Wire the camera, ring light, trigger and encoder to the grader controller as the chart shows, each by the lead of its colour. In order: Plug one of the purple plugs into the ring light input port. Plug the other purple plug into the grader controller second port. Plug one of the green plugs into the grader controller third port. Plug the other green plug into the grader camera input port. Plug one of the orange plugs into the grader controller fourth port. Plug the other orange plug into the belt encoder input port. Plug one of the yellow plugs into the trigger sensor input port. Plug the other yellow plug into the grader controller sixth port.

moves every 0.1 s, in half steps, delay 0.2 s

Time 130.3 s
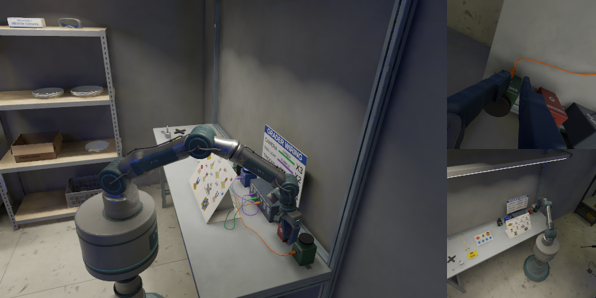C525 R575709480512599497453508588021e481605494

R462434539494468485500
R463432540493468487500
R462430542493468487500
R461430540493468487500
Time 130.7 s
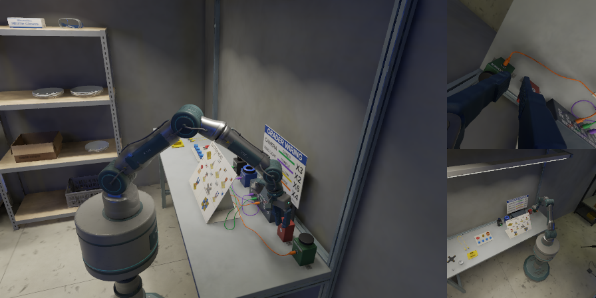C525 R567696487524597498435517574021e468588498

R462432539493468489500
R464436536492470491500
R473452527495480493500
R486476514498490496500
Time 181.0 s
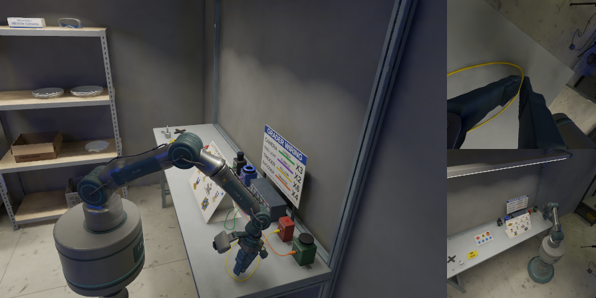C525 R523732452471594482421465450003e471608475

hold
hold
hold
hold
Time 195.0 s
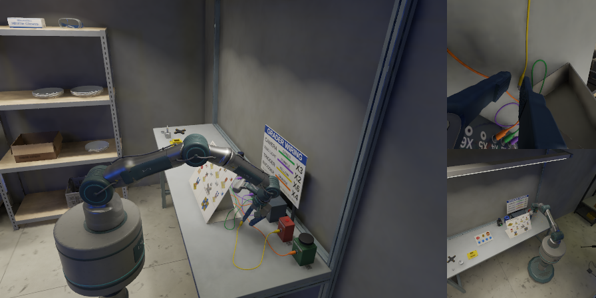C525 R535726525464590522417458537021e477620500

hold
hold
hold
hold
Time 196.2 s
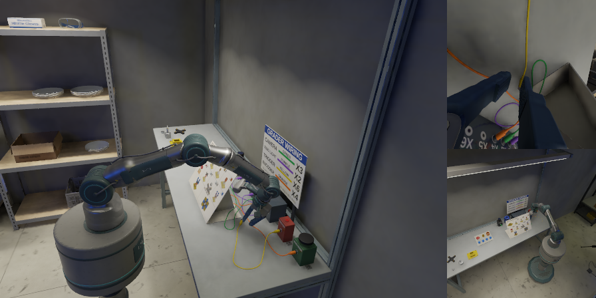C525 R535726525464590522417458537021e477620500

hold
hold
hold
hold
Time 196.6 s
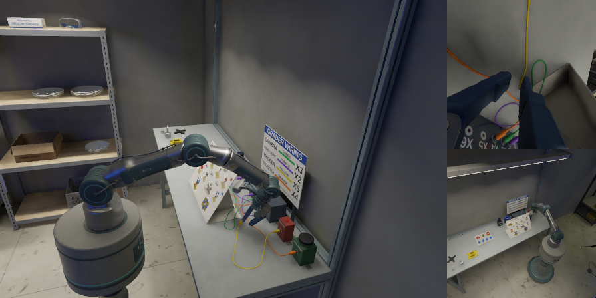C525 R535726525464590522417458537021e477620500

hold
hold
hold
hold
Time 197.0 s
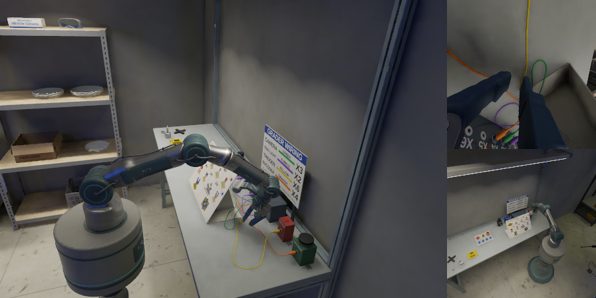C525 R535726525464590522417458537021e477620500

hold
hold
hold
hold
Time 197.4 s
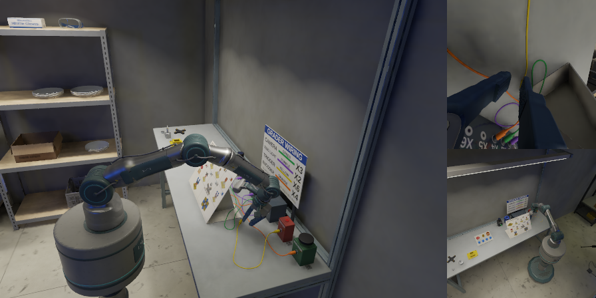C525 R535726525464590522417458537021e477620500

hold
hold
hold
hold
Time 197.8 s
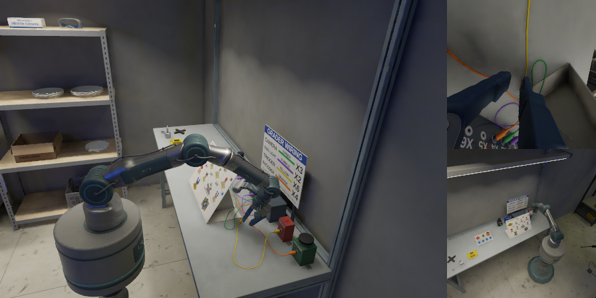C525 R535726525464590522417458537021e477620500

hold
hold
hold
hold
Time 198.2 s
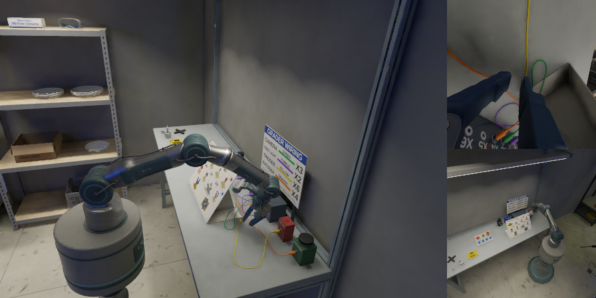C525 R535726525464590522417458537021e477620500

hold
hold
hold
hold
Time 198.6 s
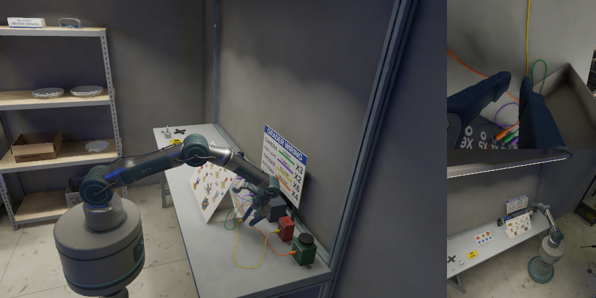C525 R535726525464590522417458537021e477620500

hold
hold
hold
hold
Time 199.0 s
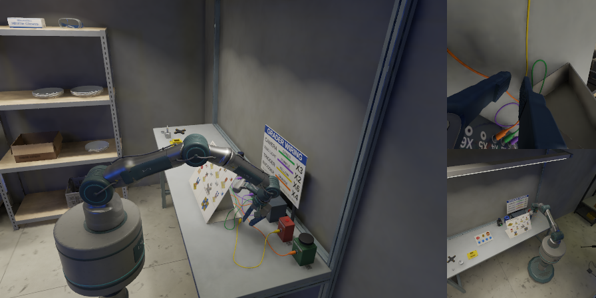C525 R535726525464590522417458537021e477620500

hold
hold
hold
hold
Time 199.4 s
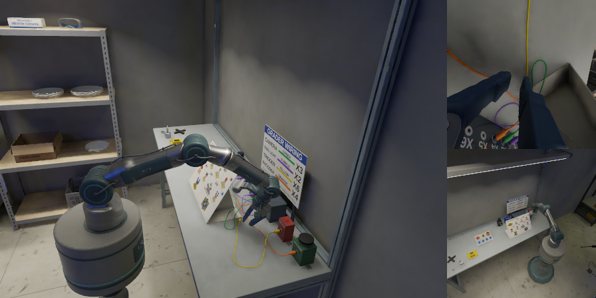C525 R535726525464590522417458537021e477620500

hold
R499500472492504491486
R502502443486508482500
R502500420483510474500
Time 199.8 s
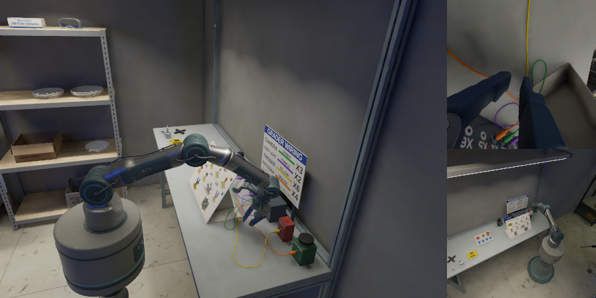C525 R535726524464591522417458538021e477620500

R502500413481510472500
R503502408478512470500
R504502407478512470500
R506502405478512470500
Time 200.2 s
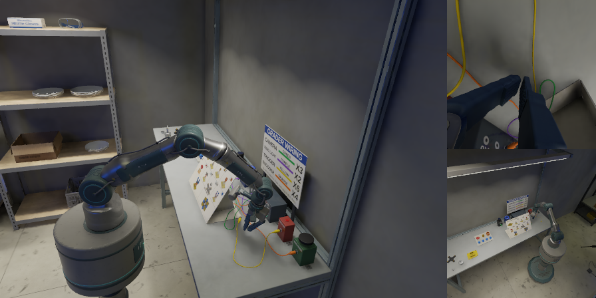C525 R536727508482598512415479548005e472609495

R506502408478512470500
R506508418480512474500
R504514437485510480500
R502526461491506488500
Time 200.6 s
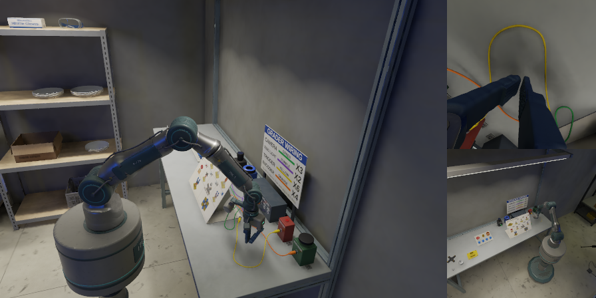C525 R537728489504600497418505557005e466599490

R502530484
R501522496
R500510500
hold
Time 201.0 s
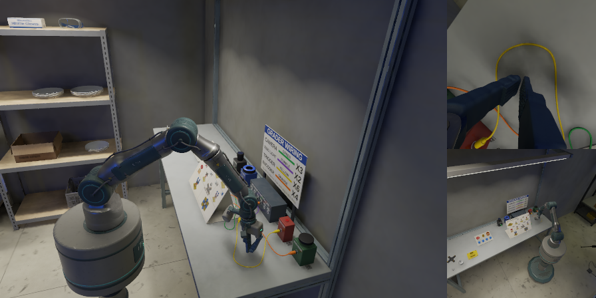C525 R538734482511599492421513559005e466599488

R497498500
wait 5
R499498502
hold
hold
hold
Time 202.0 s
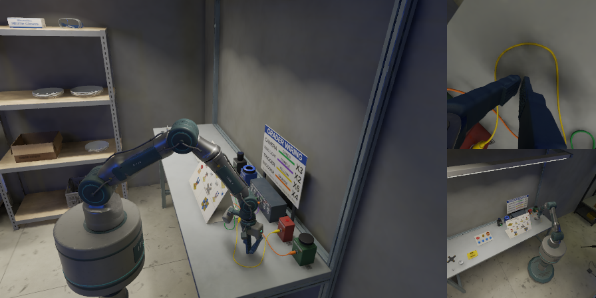C525 R539734482511599492421513559005e467600488

R498508499
R498516499
R498518499
R498512496
R487504484
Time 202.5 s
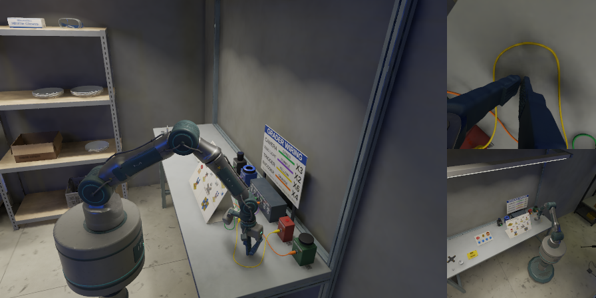C525 R539737482511599492421513559005e468602488

R472500471
R464502462
R464502459
R464502462
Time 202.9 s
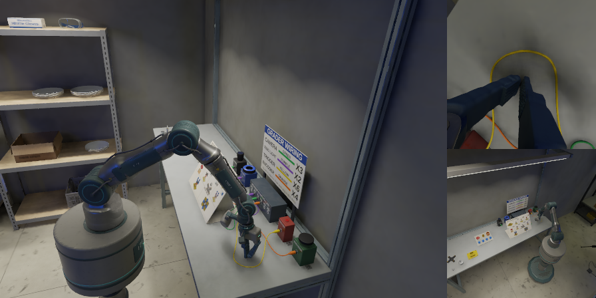C525 R535738478511599492421514559005e468601486

R465500460
R464500462
R465500460
R464500462
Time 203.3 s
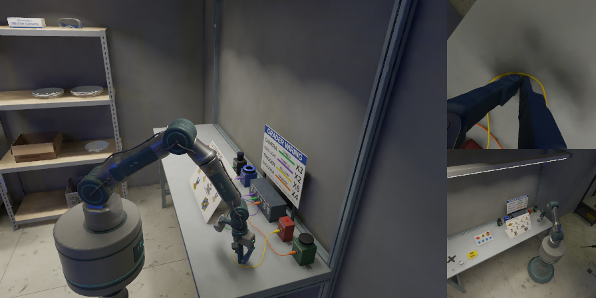C525 R529738470511599492421513559005e465598481

R467500461
R466500463
R464500462
R462500460
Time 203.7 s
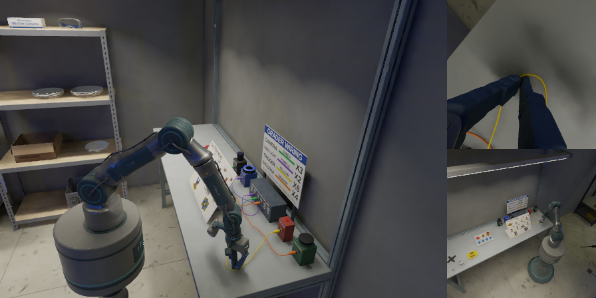C525 R522738463511599492421514559005e463595476

R464500462
R464500462
R465500460
R462500460
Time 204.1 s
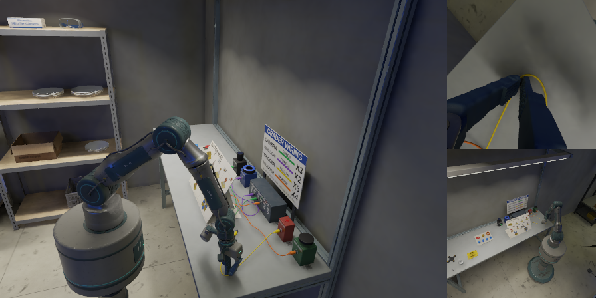C525 R515738455511599492421513559005e460593471

R464500459
R464500462
R466500463
R466500463
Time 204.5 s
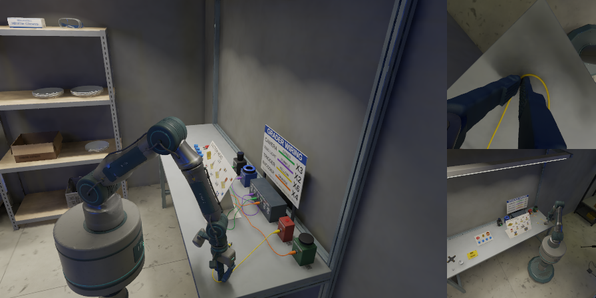C525 R508738447511599492421514559005e457591466

R467500464
R479500476
R492500491
R503496505
